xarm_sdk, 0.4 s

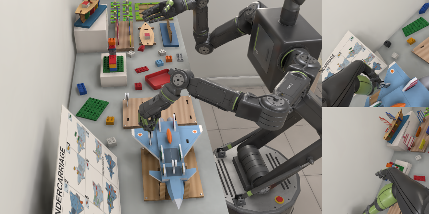R 507 -232 344, 73 68 2, 63 -66 -40, 96, tips 15 -12 123, 21 106 124, 4 106 125, -13 107 122, -28 104 102. L 601 275 165, 1 14 -99, -100 8 0, 0, tips 14 -41 124, 23 -48 125, 7 -49 125, -9 -41 58, -21 -39 53. Base. Camera 743 1230 1081, -14 -75 -65, -99 17 2
right.set_servo_cartesian([506.8, -232.1, 344.2, -86.6, -66.2, -49.9])
right.set_gripper_position(850)
right.move_thumb(14.9, -12.0, 123.1)
right.move_index(21.1, 105.6, 124.2)
right.move_middle(3.9, 106.3, 125.3)
right.move_ring(-12.6, 106.7, 121.6)
right.move_little(-28.1, 104.4, 102.2)
left.set_servo_cartesian([601.4, 275.3, 164.7, -179.9, 7.9, -94.3])
left.set_gripper_position(0)
left.move_thumb(14.1, -41.5, 124.1)
left.move_index(23.2, -48.1, 124.5)
left.move_middle(6.8, -49.3, 124.7)
left.move_ring(-9.4, -40.6, 57.8)
left.move_little(-20.9, -39.3, 52.6)
base.move(0.0, 0.0, 0.0)

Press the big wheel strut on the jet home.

right.set_servo_cartesian([506.9, -230.8, 344.4, -86.4, -66.2, -50.1])
left.set_servo_cartesian([605.7, 251.5, 183.3, -179.3, 8.3, -94.2])
left.set_gripper_position(232)
left.move_thumb(15.2, -25.5, 124.5)
left.move_index(25.3, -68.4, 126.0)
left.move_middle(6.5, -68.5, 125.0)
left.move_ring(-9.7, -39.9, 65.5)
left.move_little(-21.1, -39.5, 57.0)
base.move(0.0, -0.2, 0.0)
